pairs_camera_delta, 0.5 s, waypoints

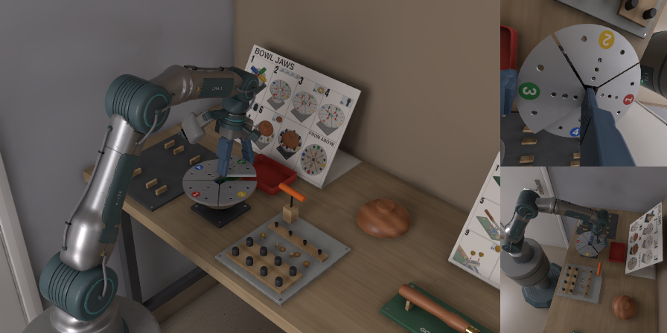R -71 10 1835, -18 88 43, -70 20 -69, 84. Base. Camera 1202, -1 -81 -59

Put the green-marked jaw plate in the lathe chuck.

position x=+1 y=+7 z=+5 rotation rx=+0.6 ry=+0.5 rz=+0.2 grip=-11 | base forward=+0 left=+0 turn_left=+0.0
